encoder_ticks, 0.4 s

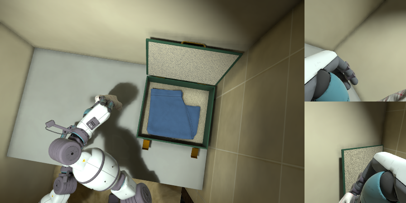R joints 48 -1 -30 103 -37 -106 78, 770 -60 445, 57 -1 -82, 40 -87 29, 0, tips 21 48 155, 30 65 155, 5 61 155. L joints 6 23 -25 116 -34 -37 136, 645 103 229, 75 -64 -18, -65 -76 0, 61, tips 22 -17 153, 30 -99 154, 6 -98 155. Torso joints 568. Base. Camera 629 -265 1330, 15 0 -99, -2 -100 0
2593,2032,1711,3222,1624,846,2938,0,21,48,155,30,65,155,5,61,155,2112,2307,1763,3373,1662,1629,3601,61,22,-17,153,30,-99,154,6,-98,155,568,0,0,2048

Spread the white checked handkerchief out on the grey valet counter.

2620,2033,1686,3181,1610,809,3032,0,26,85,138,28,41,145,7,49,148,2112,2307,1763,3374,1663,1629,3601,61,21,-17,153,30,-99,154,6,-98,155,568,0,0,2048
